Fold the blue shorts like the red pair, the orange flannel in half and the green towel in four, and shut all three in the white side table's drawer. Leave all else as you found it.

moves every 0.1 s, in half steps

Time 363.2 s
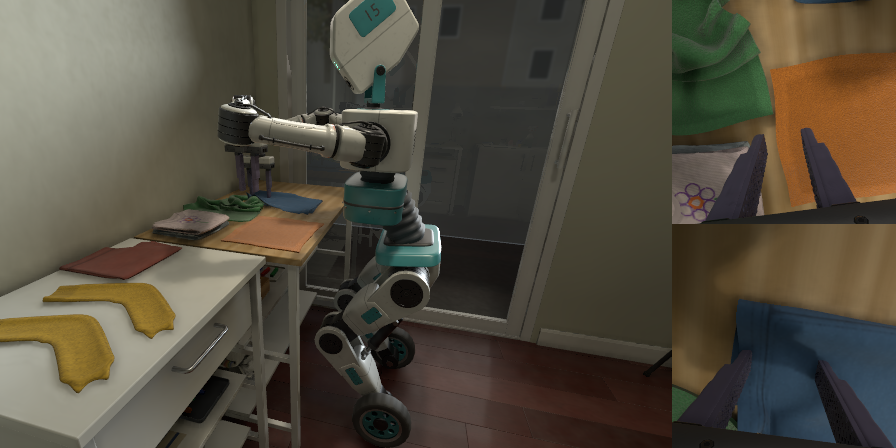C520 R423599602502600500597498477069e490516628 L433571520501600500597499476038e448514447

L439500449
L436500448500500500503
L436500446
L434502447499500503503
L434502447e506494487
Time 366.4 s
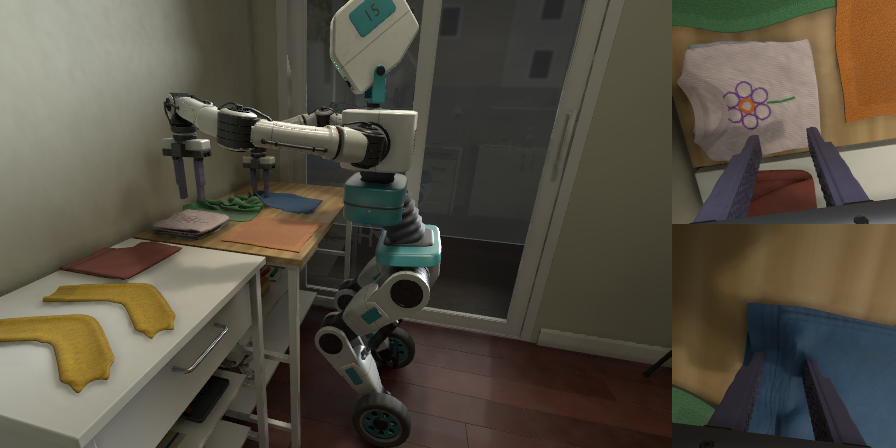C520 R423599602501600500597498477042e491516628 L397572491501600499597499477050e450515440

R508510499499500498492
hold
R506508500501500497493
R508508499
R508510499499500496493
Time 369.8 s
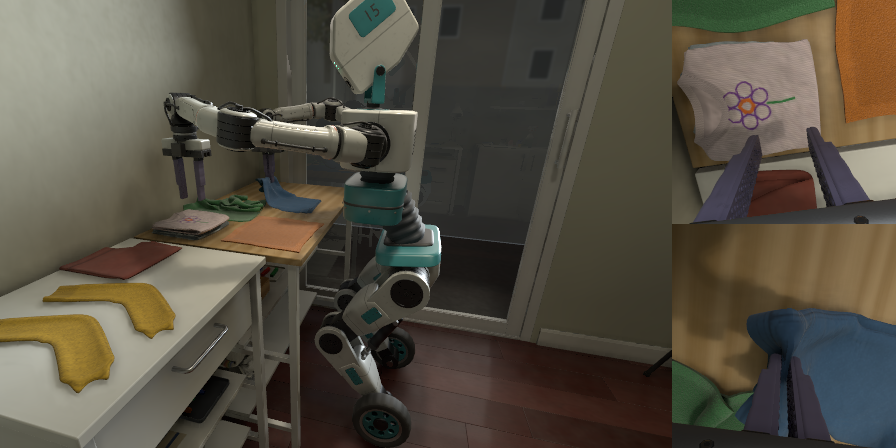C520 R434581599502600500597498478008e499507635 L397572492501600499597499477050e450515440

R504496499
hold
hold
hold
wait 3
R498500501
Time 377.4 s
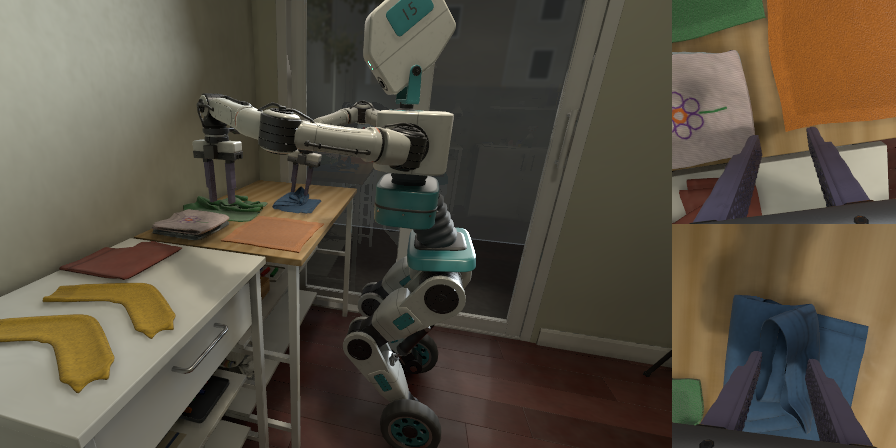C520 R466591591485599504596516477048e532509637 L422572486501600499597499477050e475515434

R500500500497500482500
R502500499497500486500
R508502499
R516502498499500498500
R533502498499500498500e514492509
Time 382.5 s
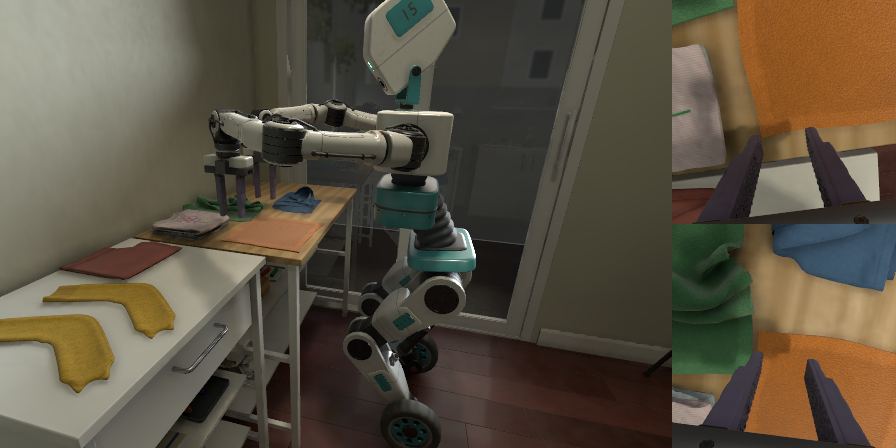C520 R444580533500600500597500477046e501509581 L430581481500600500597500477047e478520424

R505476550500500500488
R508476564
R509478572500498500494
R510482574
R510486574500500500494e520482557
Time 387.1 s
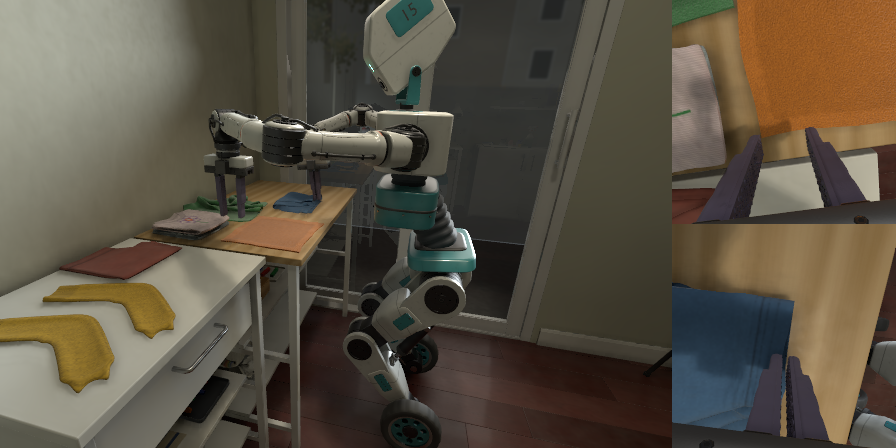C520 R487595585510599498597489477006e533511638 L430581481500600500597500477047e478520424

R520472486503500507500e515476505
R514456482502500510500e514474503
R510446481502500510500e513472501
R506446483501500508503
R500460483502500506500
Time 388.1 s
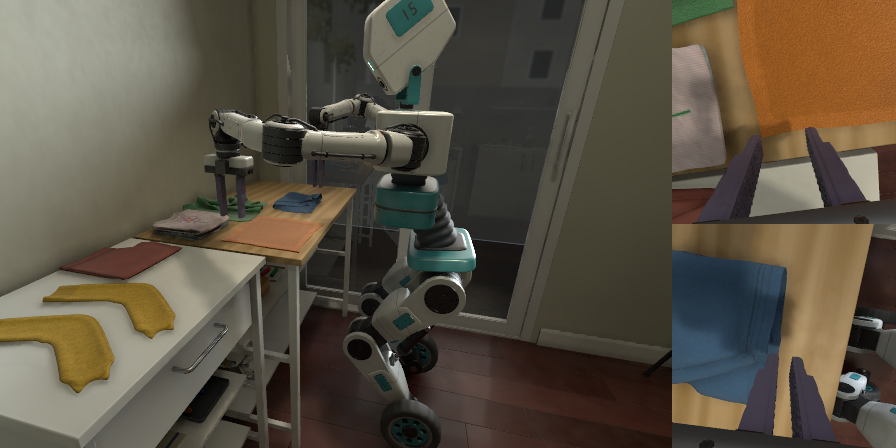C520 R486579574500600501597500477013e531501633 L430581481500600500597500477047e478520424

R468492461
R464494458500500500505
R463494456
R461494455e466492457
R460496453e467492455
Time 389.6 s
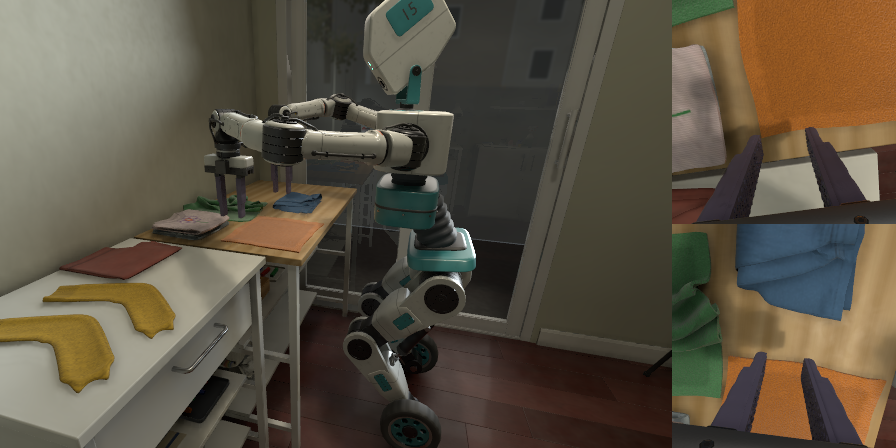C520 R456578541500600500597500477038e505504597 L430581482500600500597500477047e478520424

R465520471501500502504
R463524472
R463524472498498501503
R468522474
R472520479501500502500
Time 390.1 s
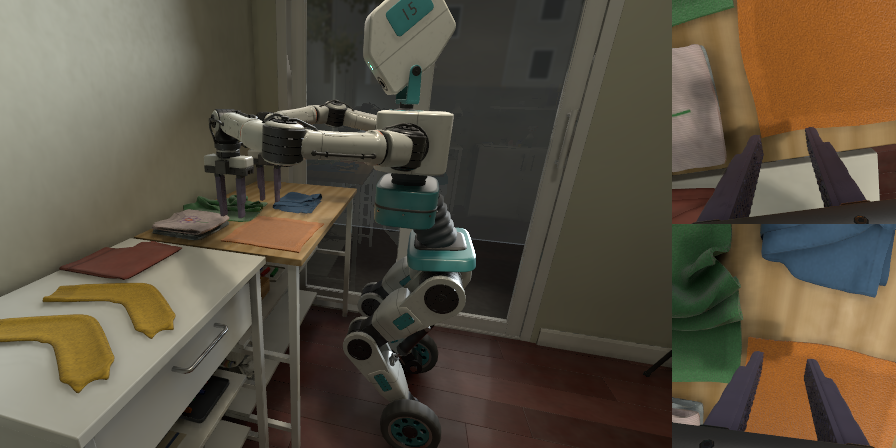C520 R446584534501600500597499477045e501510584 L430581481500600500597500477047e478520424

R480516487
R488510492
R494504496
hold
hold
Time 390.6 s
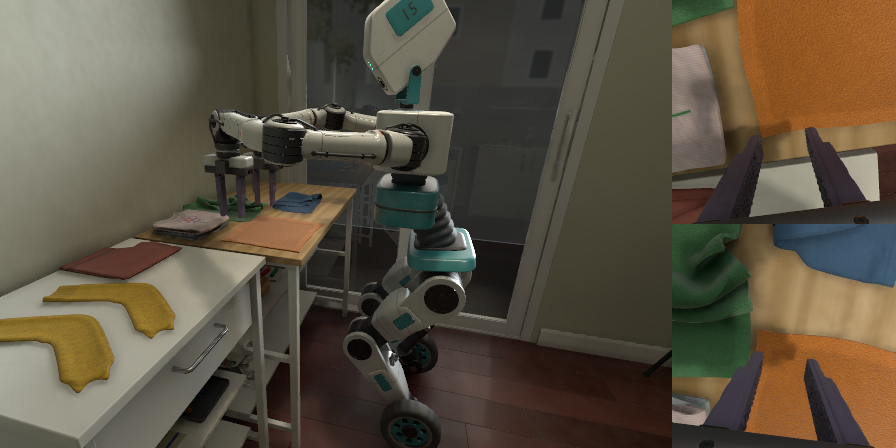C520 R443586531500600501597500477045e500512579 L430581481500600500597500477047e478520424

hold
R498502501 L500504500
R498508501 L498510501
R498516501 L498522501
R497522503 L496530501500498500497
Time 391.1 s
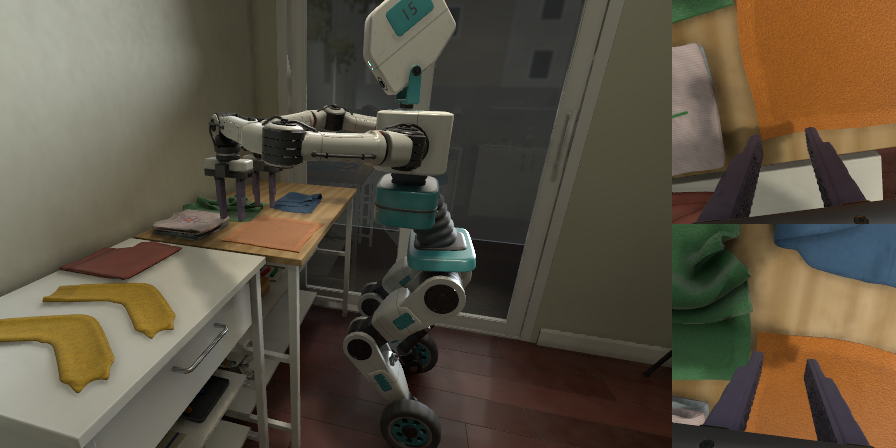C520 R443588532500600501597500477045e500513579 L430584482500600500597500477047e478521424

R497526503 L497538503
R494530502498500501497 L495542504
R494532502 L495544504
R495530504 L495542504502500499495
R497528503 L496538501
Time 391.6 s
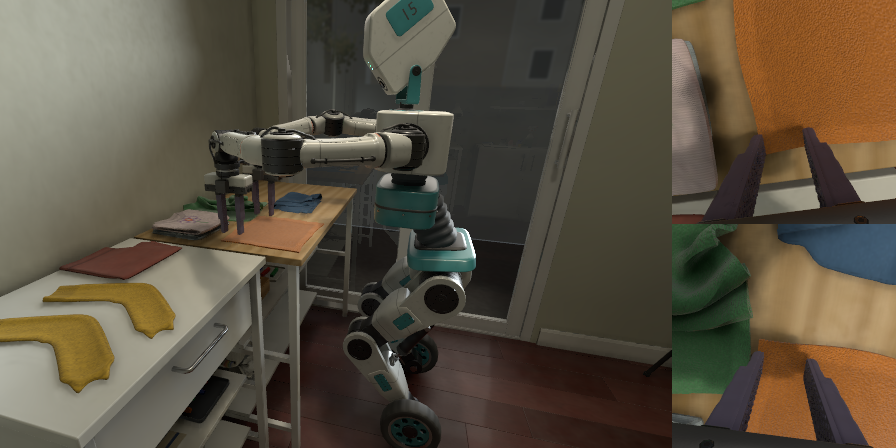C520 R442597533500600500597500477042e500518579 L429595483501600500598499478042e477526425

R496524501 L494532502e499504503
R496518501 L496524501e499500503
R498510501 L498514501e499504503
R498504501500500500497
hold
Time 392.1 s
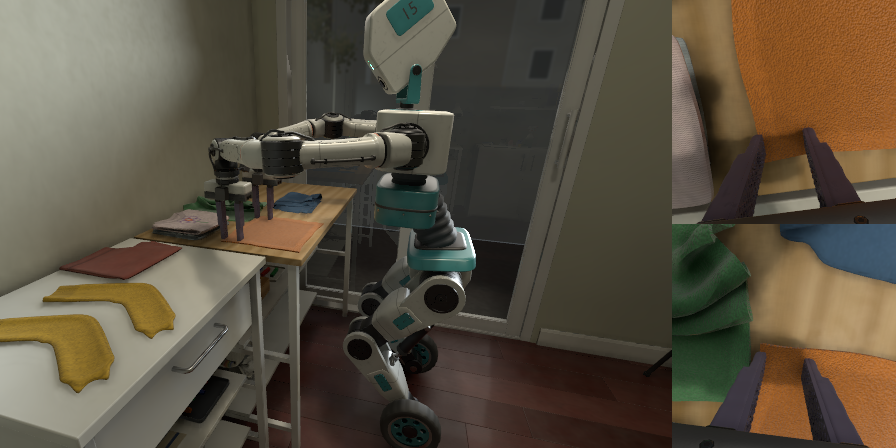C520 R441600533500600500597500477039e500520579 L428600483500600500597500478042e477527426

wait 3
L500504500
R500504500500500500503
L500506500
hold
L500506500
R498504501500500500497
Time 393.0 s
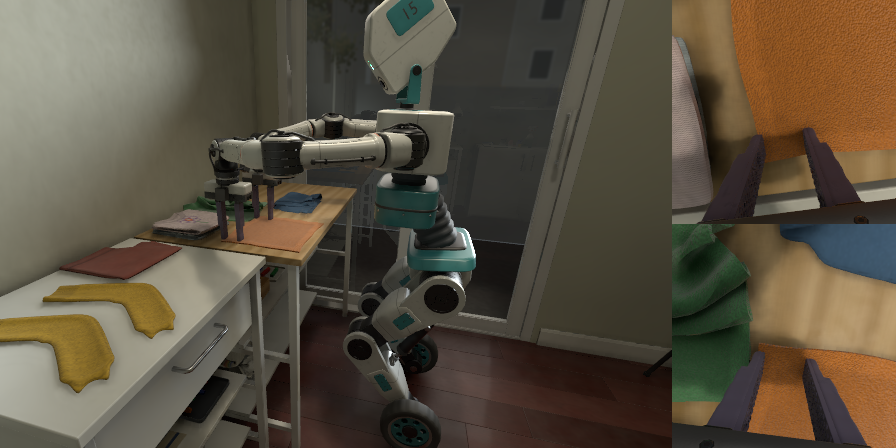C520 R441600533500600500597500477042e500520579 L428600483500600500598500478042e477527426

hold
L500508500
hold
R500506500
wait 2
R500504500500500500503
hold
R500506500500500500496 L500506500500500500493
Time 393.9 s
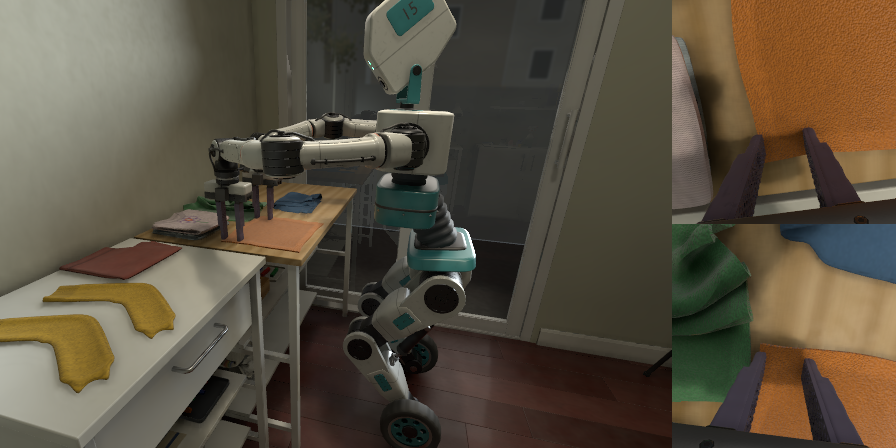C520 R441600533499600500597501477039e500520579 L428600483500600500598500478042e477528426

hold
L500508500
L500508500500500500504
hold
hold
R500506500499500498494 L500508500500500500494
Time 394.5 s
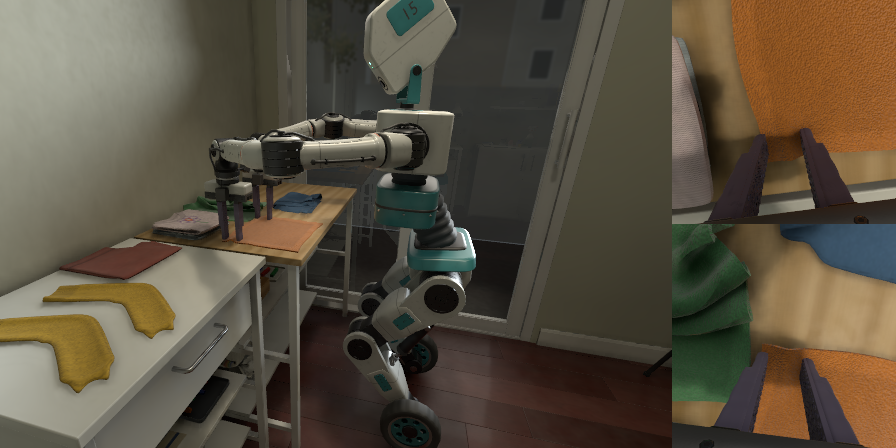C520 R441600533499600500597501477035e500520579 L428600483500600501598500478035e477528426

R503506501 L502508499
R503506501500500500493 L504508499500500500490
R504506500 L506506498499500498490
R504506500502500499495 L506508498499500498490
R506506500 L504508499500500500490
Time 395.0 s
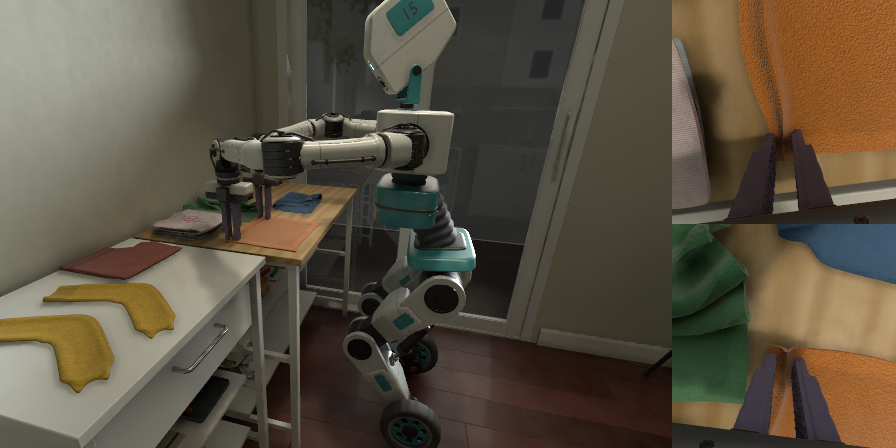C520 R442600533499600500597500477018e500520579 L429600483500600500598500478016e477528425

R506506500500500500494 L504508499500500500495
R506506500 L506508498
R506506498499500498496 L506508498499500498496
R506508498501500497500 L507508497
R506508498 L506510498
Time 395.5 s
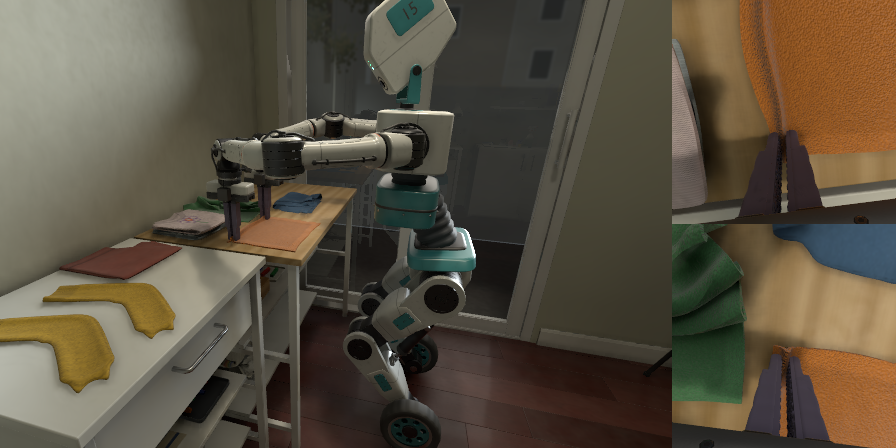C520 R442600533499600500597500477007e500520580 L430600483500600501598500478006e478528425

R508506499 L507510497
R508506499
R506506500 L507508497
R506504498 L507510497
R506506498
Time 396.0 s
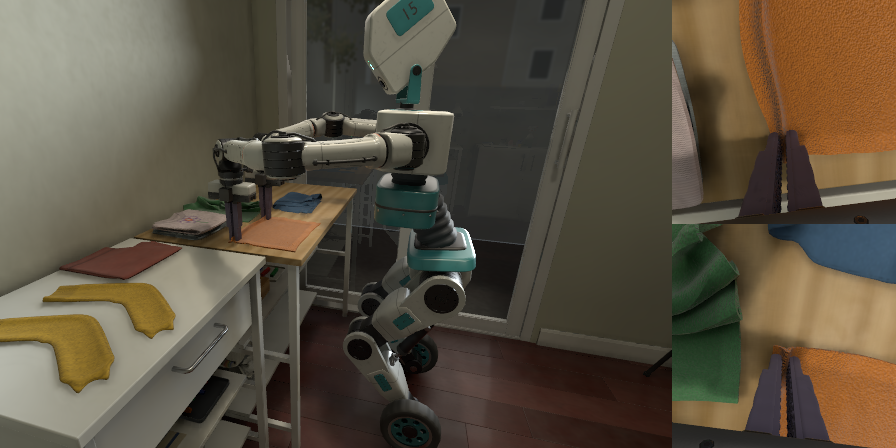C520 R444600532499600500597501477007e500519581 L431600482499600501598501478006e478528424

hold
hold
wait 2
R504504499 L506506498497502499500
R504500500 L506502498
R504492500500498500500 L504494499498502501500
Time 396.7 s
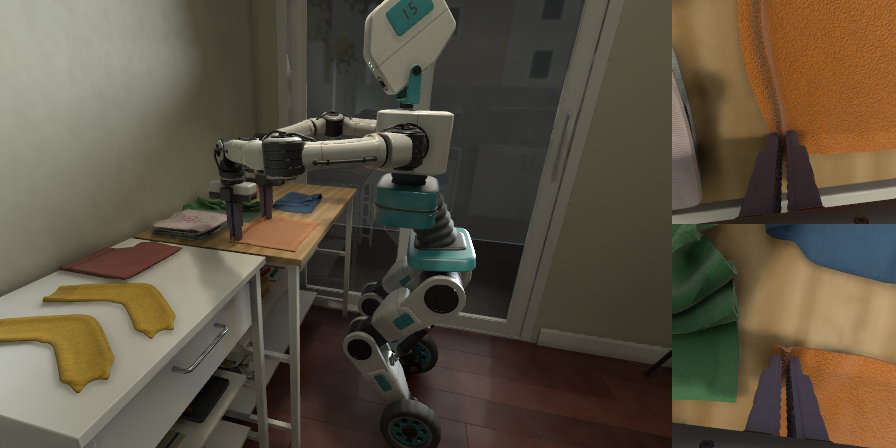C520 R444600532500600500597500477006e500519581 L431600482499600500597501477006e478528424

R504482499501498504500 L506486498
R507474497502500506500 L509474496501500504500
R514468497502500506495 L514468497503500507500
R520466496500500506500 L517468495501500508500
R522468496500500506500 L522468496500500506500
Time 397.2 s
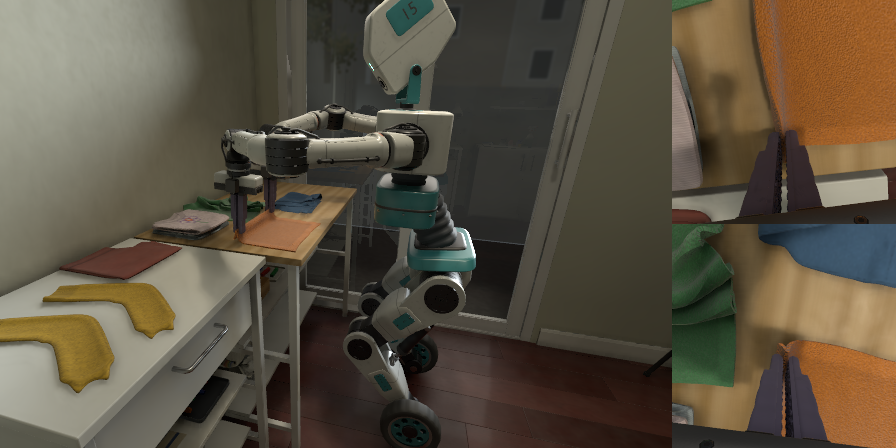C520 R448592531494600501597506478004e501513585 L435592481494600501597506477006e481525419

R526472494502500506500 L528470493500500506500
R531474492502500506500 L533474491502500506500
R536478492501500508500 L535478491502500506500
R538482492501500508500 L538480492502500506500
R538486492502500506500 L541486490500500506500
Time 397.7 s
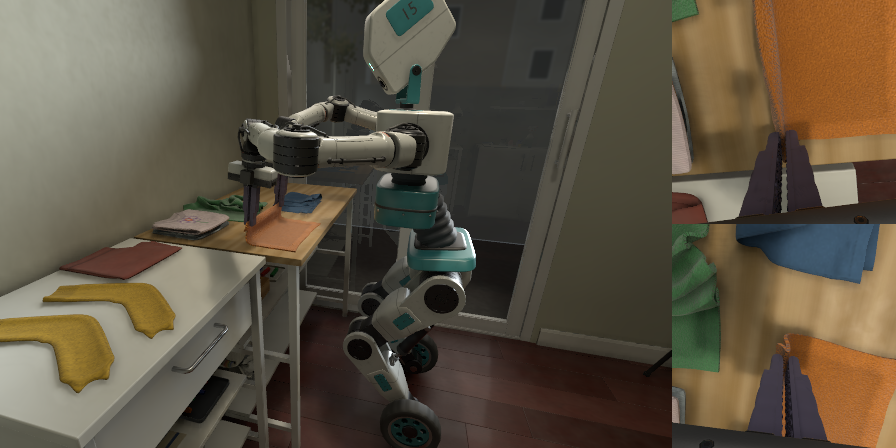C520 R457586529487599503597513478004e503505590 L444586479487599503596513477006e486523411

R539490491502500506500 L542490488500500506500
R541494490502500506500 L542496488502500506500
R541498490502500506500 L541500490502500506500
R539504491500500506500 L541504490500500506500
R538510492501500508500 L539508491500500506500
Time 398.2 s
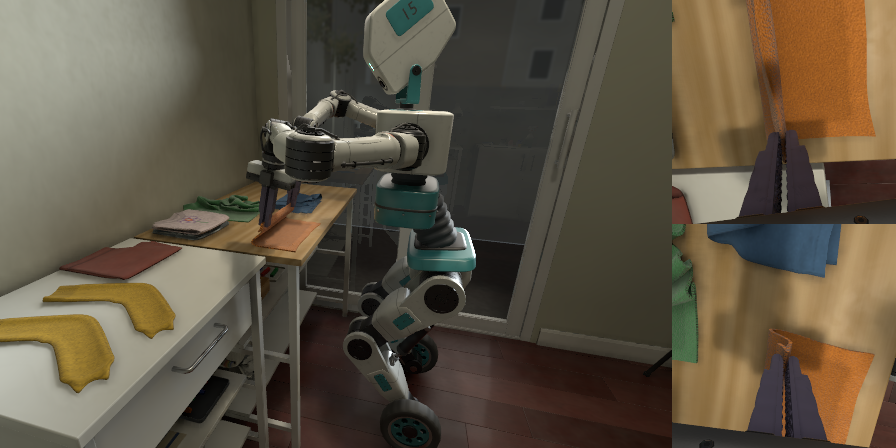C520 R468585526481598504596519478004e505500592 L456585476481598504595520477006e493523403

R536514492503500507500 L538512492502500506500
R534516493502500506500 L535516491502500506500
R528520493502500506500 L529520491500500506500
R524524495503500507500 L525524492500500506500
R520528496501500508500 L521528494502500506500
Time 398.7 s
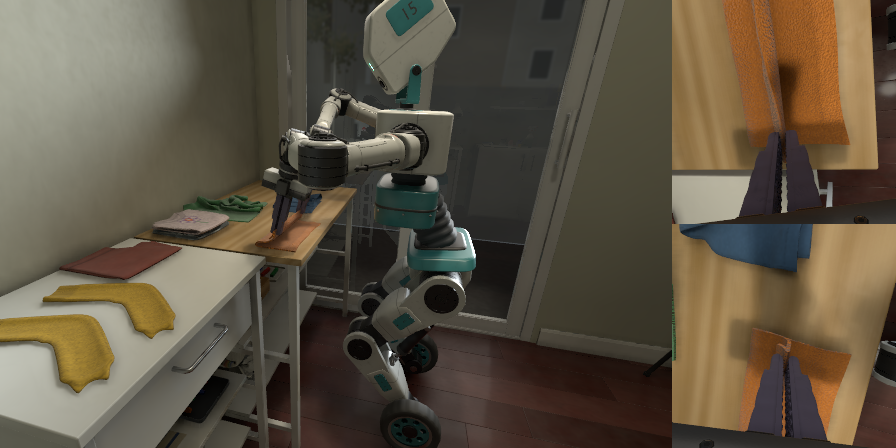C520 R476591524475597506594526478004e505499590 L464591473475597506594526478006e500525397

R516528496501500508500 L516530496502500506500
R510526498502500506500e499500486 L510526498500500506500
R504522500501500504500 L506522498e506502493
R503514501501500504500 L504514499501500502500e505498496
R500508500 L500508500
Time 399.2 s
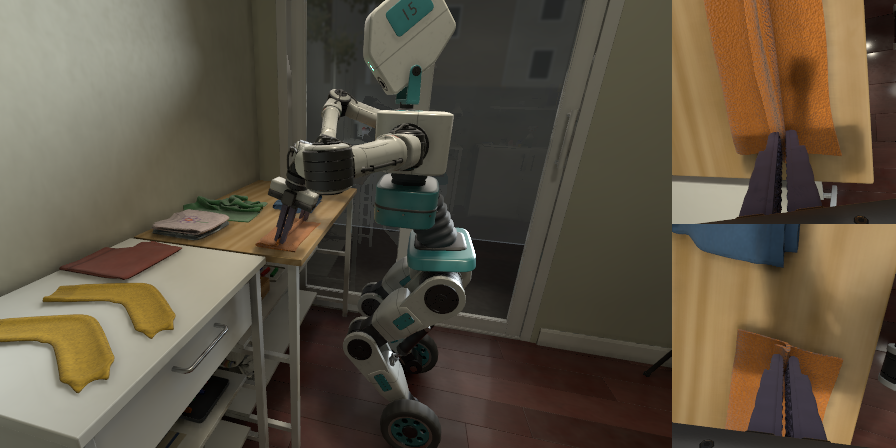C520 R478596524471595507593530478004e505500587 L466596473471595507593530478006e503527395

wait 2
R501502502
hold
R500502500500500500515 L497500499500500500513
R498500501499500496500 L496500500499500496500
R496500501496500491532 L496498501496500491530
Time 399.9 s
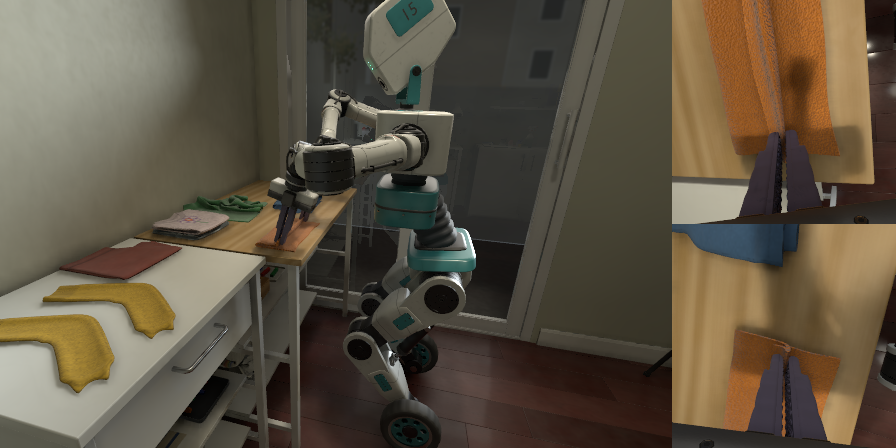C520 R478596524472596506593529479004e504500587 L466597473472596507593529478006e502527396

R496500501495500483500 L494498502495500483500
R497502499495500476540 L496500501495500476525
R497504499494500474520 L498502501494500474500
R498504501494500474500 L498504501494500474500
R498504501496500480500 L498506501496500478500
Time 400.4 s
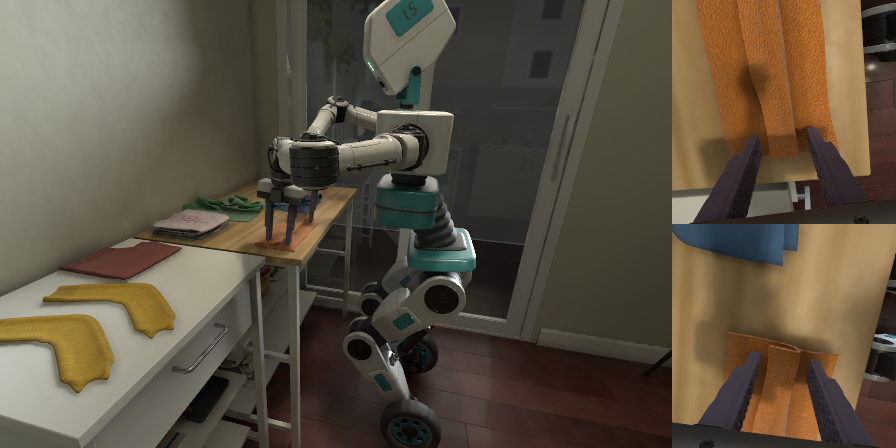C520 R477597524493600501597508477050e503506591 L465597473493600501597508477050e495526402

R504504499496500484500 L504506499496500484500
R516504496497500488500 L516504496498500490500
R528504493498500490500 L530502495498500490500
R538502492498500490500 L538502492498500490500
R544500491497500488500 L541502490497500488500
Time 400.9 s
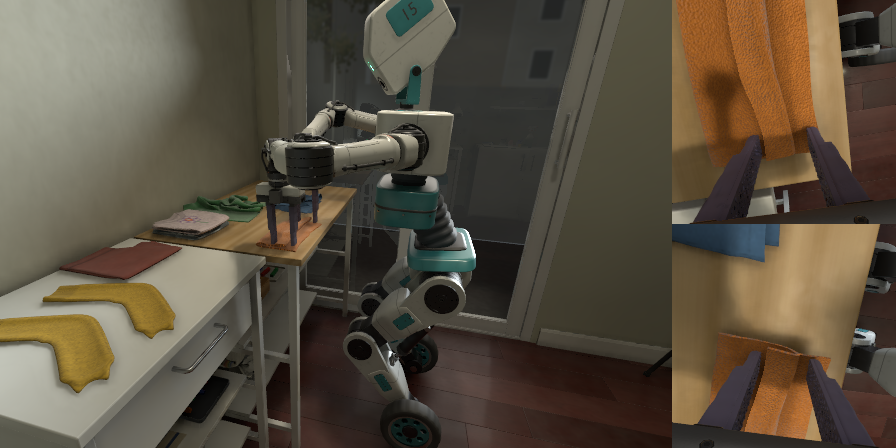C520 R482598523505600499597495477050e503510592 L470598472505600499597495477050e494527403

R548500490497500486500 L548500490497500486500
R548500490497500486500 L549498489497500486500e506492493
R548496490498500490500 L548496490496500491500
R544490491500500494500 L544488491498500494500
R534476493 L534474493
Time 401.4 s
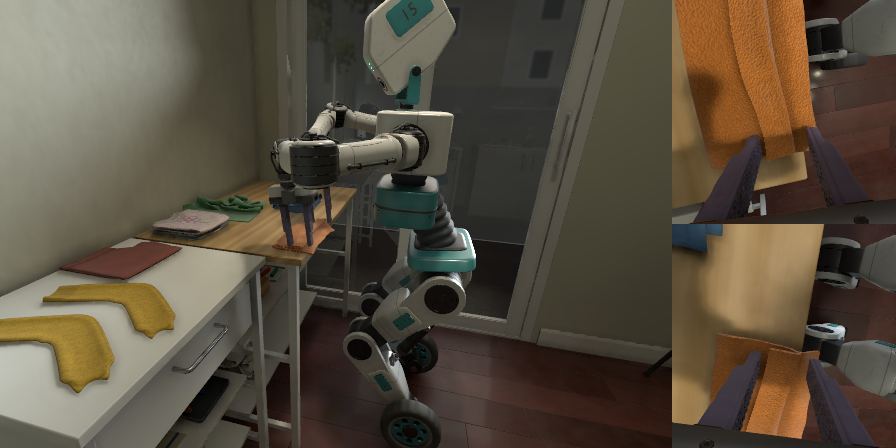C520 R495597520514599496596485478050e503511593 L483597469514599496596486477050e496526400

R522464496501500502500 L521464494501500502500
R508468499501500504500 L508470493
R497480503501500504500 L497482488501500502500
R487478510501500504500 L491480482501500504500
R482470516500500506500e510476515 L489472472500500506500
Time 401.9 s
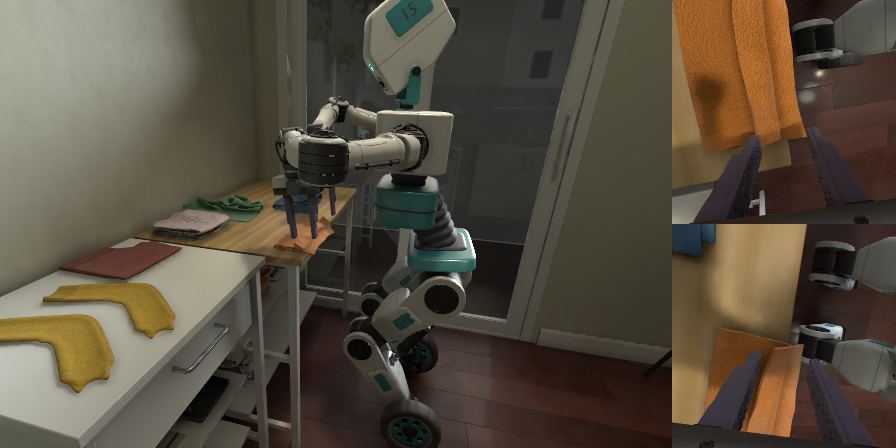C520 R496589520511599498597489478050e504505594 L484589466511599497597488477050e501524397

R479460519501500508500e513470516 L487466462501500508500
R476458520501500508500e515468516 L485464456501500508500
R473460524503500507500e513474516 L486466454501500508500
R473466525504500509500 L486472454501500508500
R472474526502500510500 L486480454502500510500
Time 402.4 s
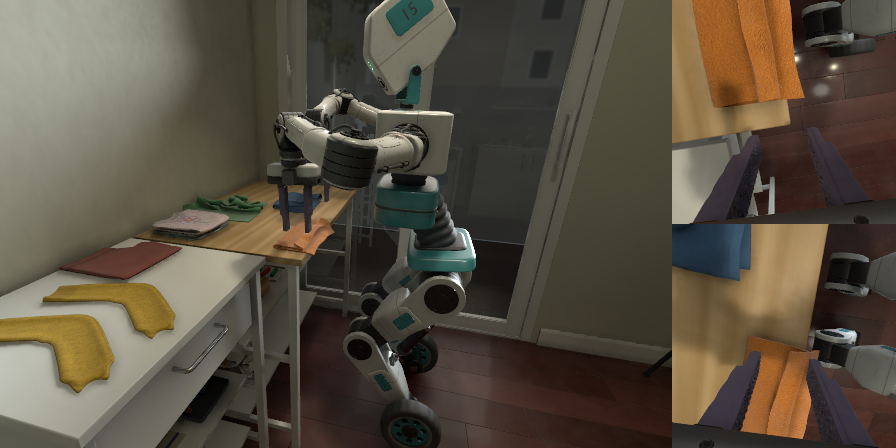C520 R490579526503600499597497477050e508498598 L481580455504600499597496477050e513523389

R472480526501500508500 L487488451502500510500
R472486528 L489494451503500512500
R472492528501500502503 L488498449501500514500
R473494530 L490502446502500516500
R473494530502500499505 L491502445503500518500
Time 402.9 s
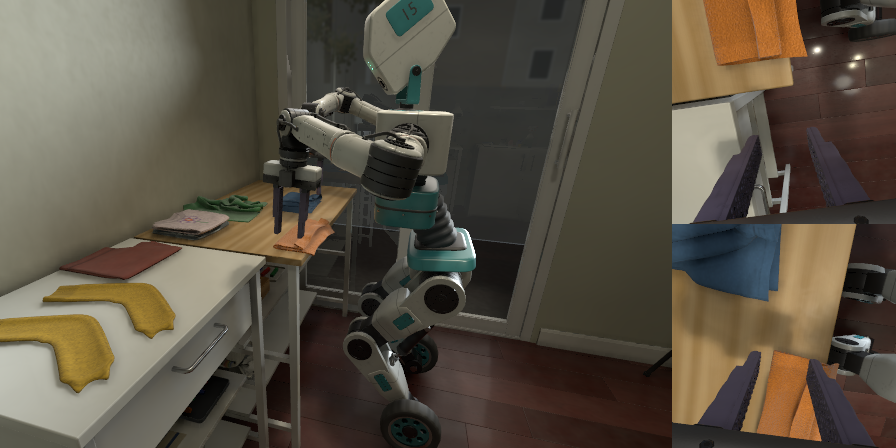C520 R482575534499600499597501477050e510497604 L477579441491600502597509477050e531525383

R474494532 L495502444503500518500
R474494532500500500500 L497502443504500516500e588520493
R472494533 L496504441504500516500e584520501
R470494533500500500503 L498504441502500516500e586518505
R471496535 L499504442503500518500e582520511
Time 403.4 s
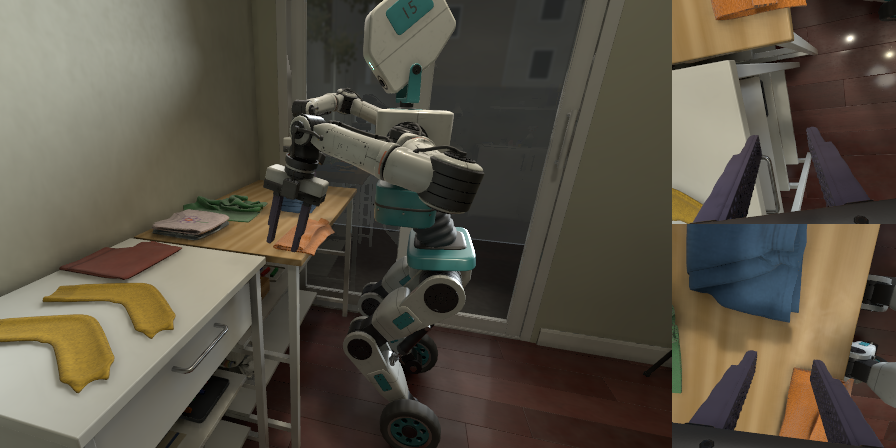C520 R475573543500600500597500477058e512498608 L476579425475597506594525477050e555529381

R472498537 L501506444502500516500
R472494537 L501504444502498516500
R470494538501500502504 L500502444503498518500
R470498540 L501506448505500517500
R470498540 L502508450505500517500
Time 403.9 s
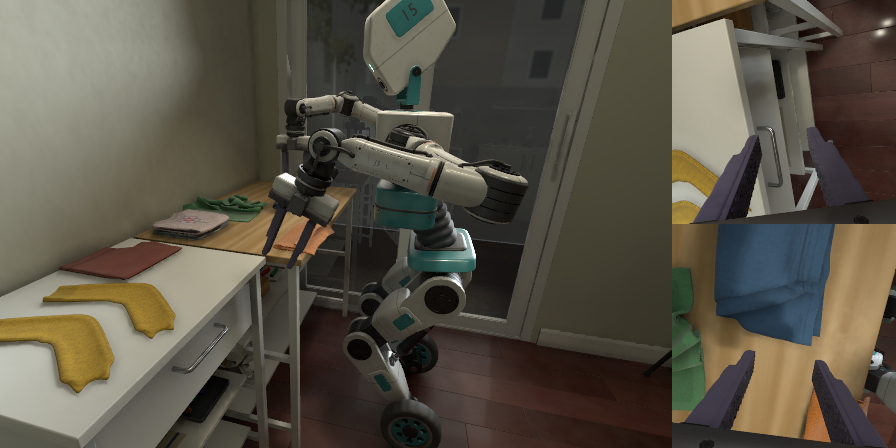C520 R467572554499600500597501477062e514500613 L476581410460591509589541479050e574535386

R469496540 L501510452503500518500e550530528
R469496542500500500503 L501514452503500518500e546534529
R469498542 L501522452503500518500e544530530
R468500545 L501526454504500520500e543532533
R468498545 L502528456504500520500e532538532
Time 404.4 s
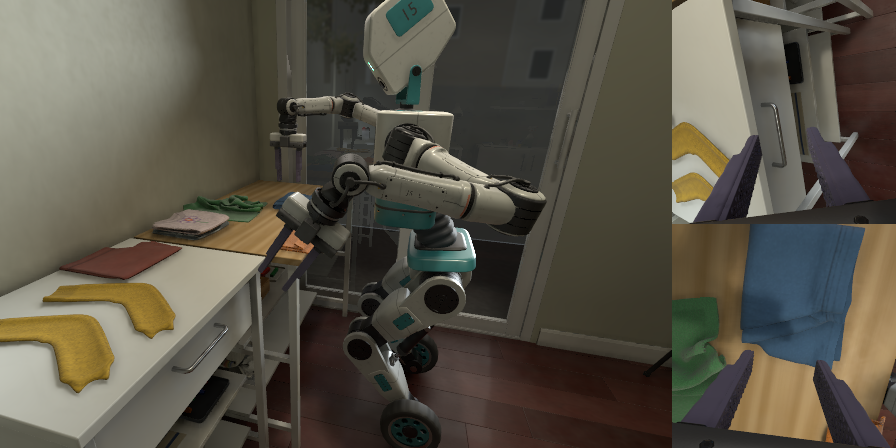C520 R459572565500600500597500477065e515502616 L476586397444582513580557481050e587543394

R468498545500500500503 L505532457505500517500e527536530
R466498546 L505536459505500517500e527512524
R467500547 L504538460503500518500e529476512
R470500544 L504534462503500518500e520454501
R474500538 L506530467503498514500e513464499
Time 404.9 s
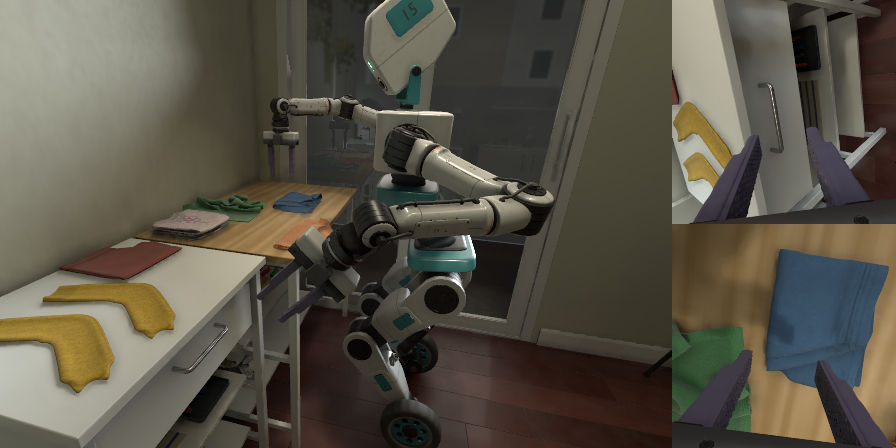C520 R450571578500600499597500477068e515504617 L477595386431571517569571483050e594542399

R481500527 L506522476502498510500e507484502
R490500517 L503514486500500506500e503496501
R495500509 L502506493e500500500
Le499496498
hold
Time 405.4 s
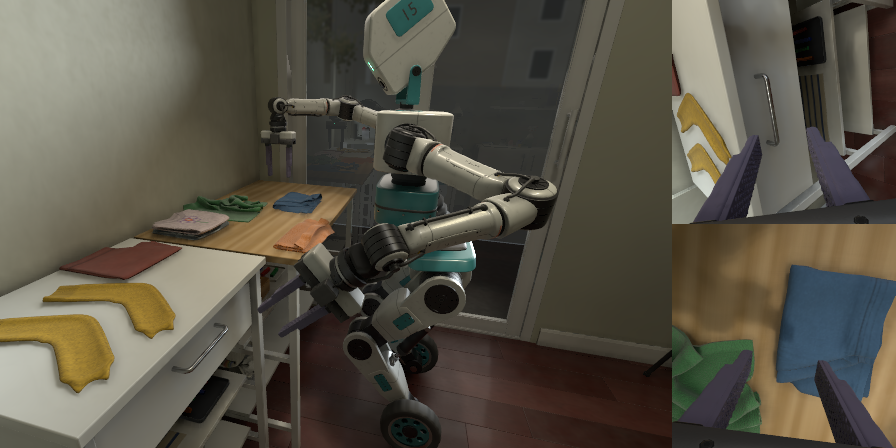C520 R447571582500600499597500477068e514505617 L478598382428567517565574484050e595540399

hold
hold
hold
L498500501
R501500502 L497500503 B500500501
L497500503 B500500503
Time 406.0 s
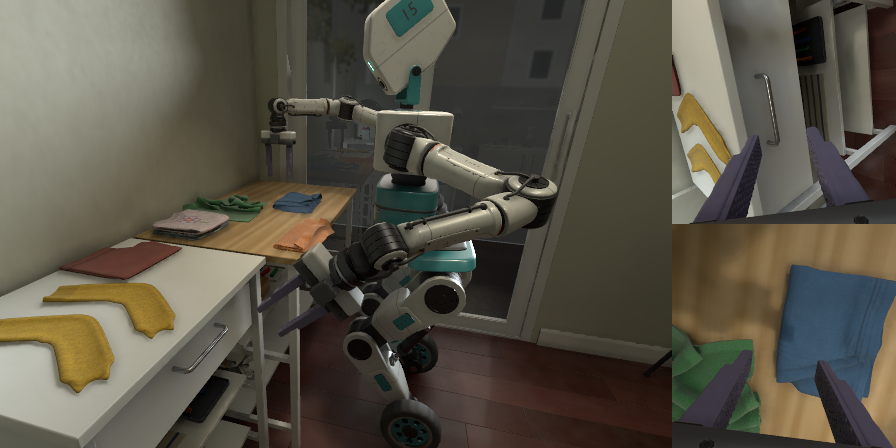C520 R447571582500600500597500478068e514505617 L477598382428567517565574484050e595540399

R501500504500502500500 L497500503 B500500504
R504500505 L495500504500502500500 B500500505
R505500507 L491500506 B500500506
R504500509500502500500 L490500506500502500500 B500500508
R504500511 L488500509500502500500 B500500509
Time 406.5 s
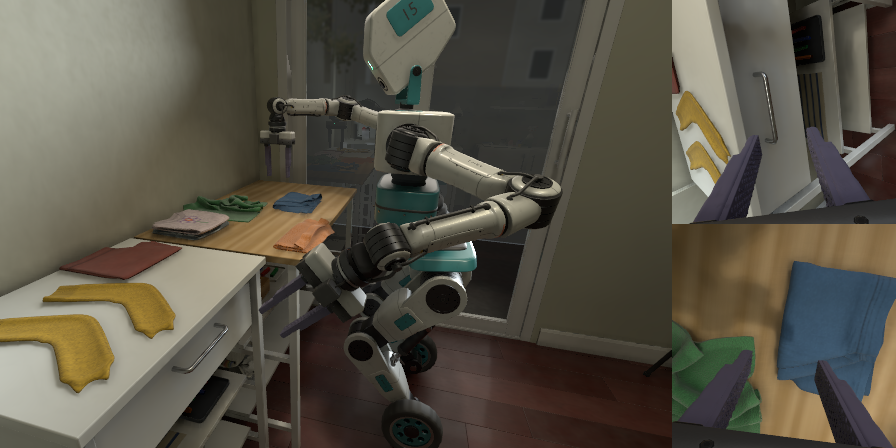C520 R447571581500600500598500478068e513505617 L479598381427567516565574485050e596540398

R508500514500504500500 L487500510500504500500 B500500511
R508498516 L483500511500504500500 B500500512
R509498518500504500500 L482500514500504500500 B500500513
R511500522500504500500 L478500515500504500500 B500500513
R511502523500506500500 L476500516500506500500 B500500514
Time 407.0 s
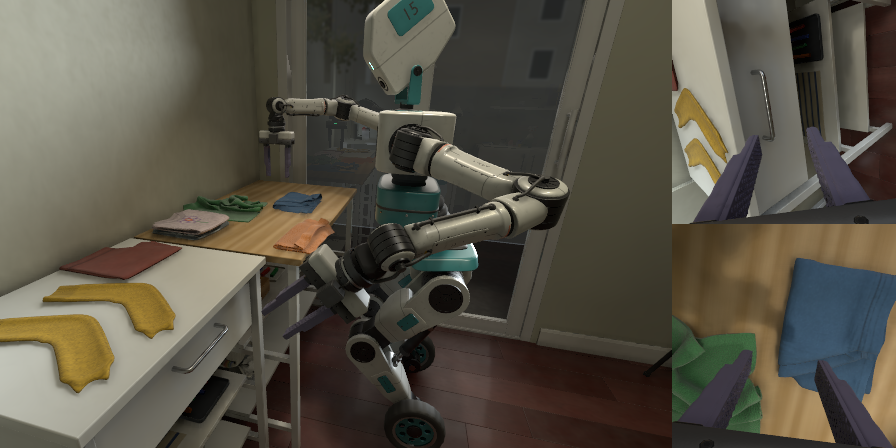C520 R446571580499600500598501479068e511505618 L480598380427567515565574486050e598540396

R512500525500506500500 L473500519500506500500 B500500516
R514500525502506499500 L473500519500506500500 B500500517
R515500526502506499500 L471500520500506500500 B500500518
R516500530500506500500 L468500521500506500500 B500500519
R515500533500508500500e520494524 L466500524500506500500 B500500520
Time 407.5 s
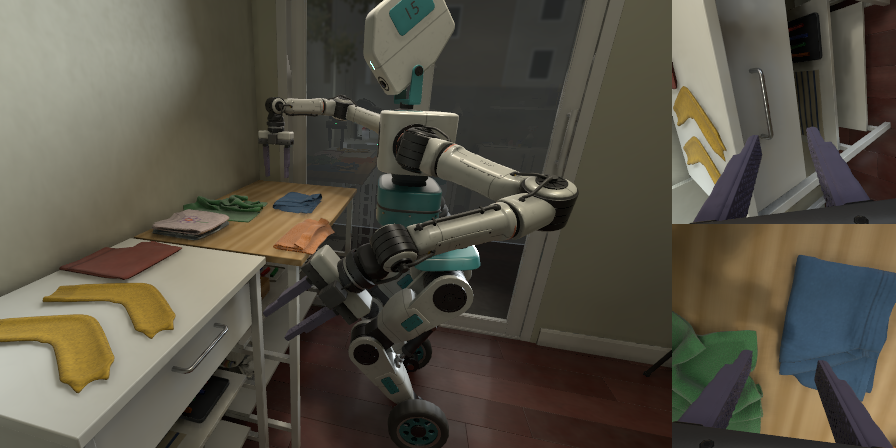C520 R446571579499600500598501480068e509505620 L481598380427567515566574486050e600539393

R518500534500508500500 L465500527501508502500 B500500520
R518500536500508500500 L463500527501508502500 B500500521
R519500538499508498500 L463500525500508500500 B500500522
R519500538499508498500 L461500526500508500500 B500500523
R519500538500508500500 L459500527500508500500 B500500523
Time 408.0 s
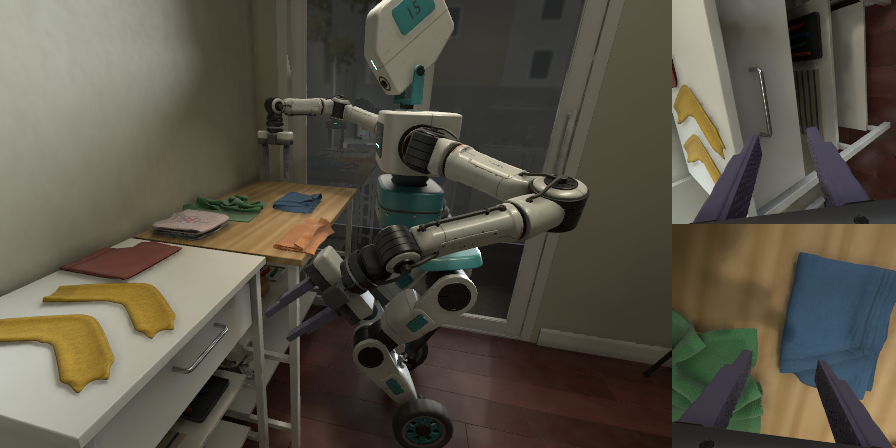C520 R445571578500600500598500481068e506505623 L482598379427567514565575487050e602538390

R521500541500510500500 L458498529500510500500 B500500523
R521500543500510500500 L456498530500510500500 B500500524
R521500543500510500500 L454500531500510500500 B500500524
R521500543502510499500 L454500531500510500500 B500500524
R521500543502510499500 L455500533500510500500 B500500524
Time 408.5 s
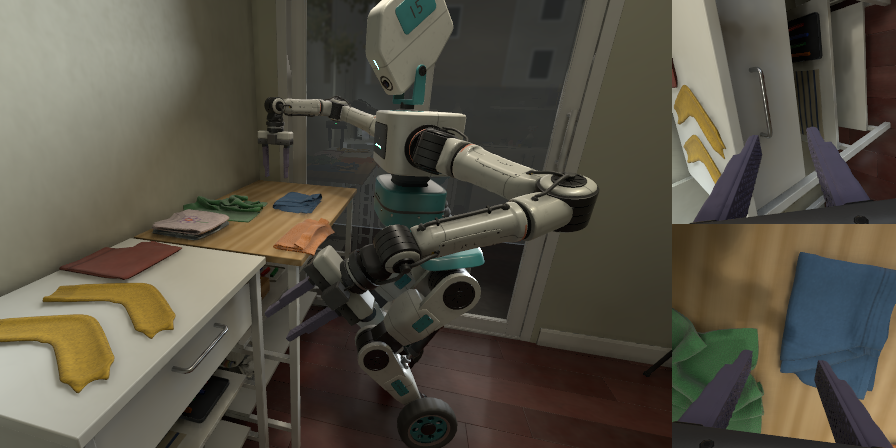C520 R445571578499600500598501480068e504506625 L482598379427567515565575487050e602536385

R521500543500508500500 L455500533500510500500 B500500525
R522500545500510500500 L454500531500508500500 B500500525
R522500545499510498500 L454500531500508500500 B500500525
R522500545499510498500e531504531 L455500533500510500500 B500500524
R522500545500510500500e533500530 L455500533500510500500 B500500524
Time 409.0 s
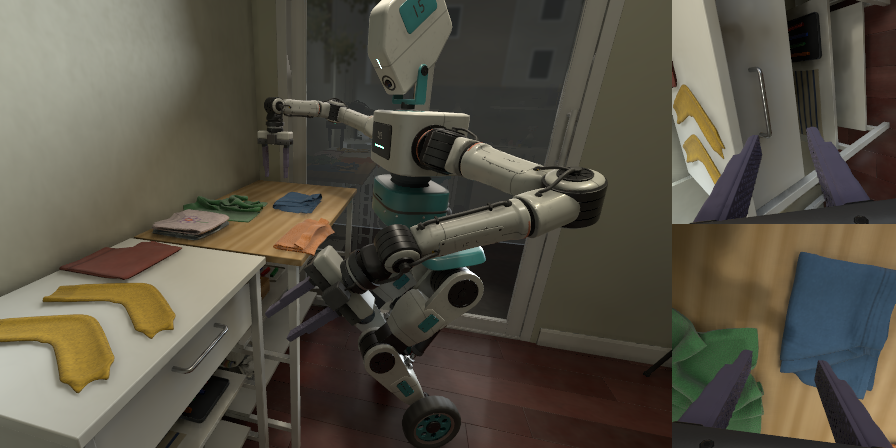C520 R445571578499600499598501480068e502508628 L482598379427567515566574487050e603533382

R524500544500510500500e533504530 L453500534498510501500 B500500524
R523500542502510499500e531510529 L454500531498510501500 B500500524
R521500543502510499500 L454500531500510500500 B500500524
R521500543500508500500 L456498530500510500500 B500500523
R521500543500508500500 L456500530500510500500 B500500522
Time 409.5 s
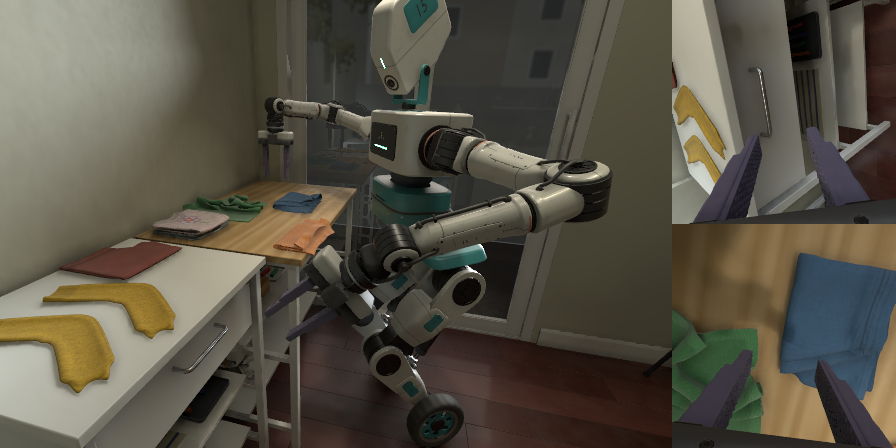C520 R445571578499600500598501481068e501511629 L481598379427567515565574486050e602530379

R521500541500510500500 L457500532500508500500 B500500522
R520500539499510498500 L458500529500508500500 B500500521
R520500539499508498500 L460500529500510500500 B500500520
R520500539500508500500 L460500529500510500500 B500500520
R519500538502508499500 L461500526500508500500 B500500519
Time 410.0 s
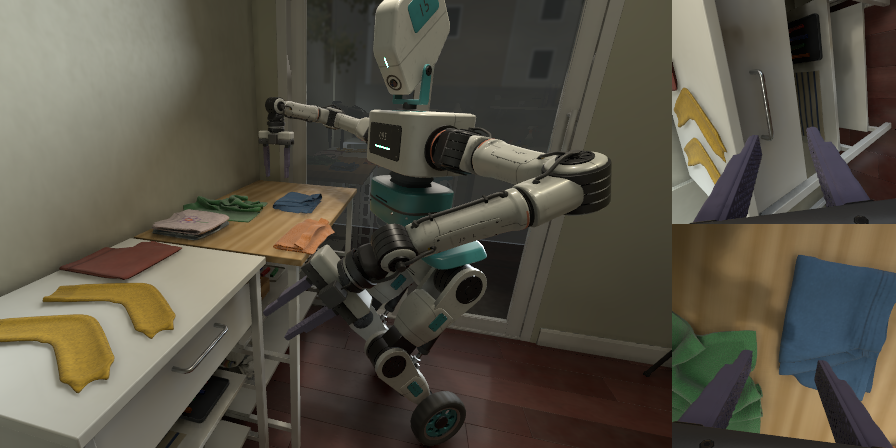C520 R446571579499600499598500480068e500515631 L481598380427567515565574486050e600526377

R518500534502508499500 L463498525500508500500 B500500518
R518500534500508500500 L465500525500508500500 B500500517
R518500534500508500500 L466500524500506500500e461488494 B500500516
R514500531500508500500 L468500523501506502500e462488496 B500500515
R514500529502506499500 L469500521501506502500e466488496 B500500514
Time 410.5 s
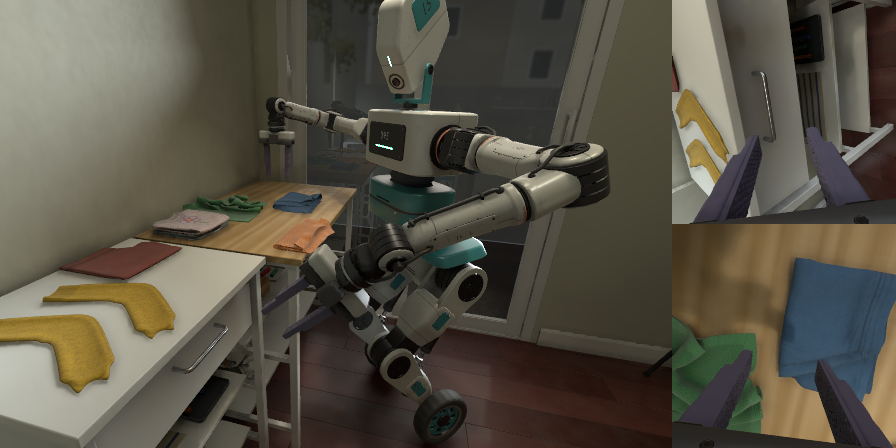C520 R446571580499600500598501479068e500519631 L480598381427567516565575486050e597524377

R515500526502506499500 L471500518500506500500 B500500512
R514500525500506500500 L473498519500506500500 B500500511
R511500523 L478500520500506500500 B500500510
R511500522500504500500 L480500514 B500500509
R509500518500504500500 L481500512500504500500 B500500508
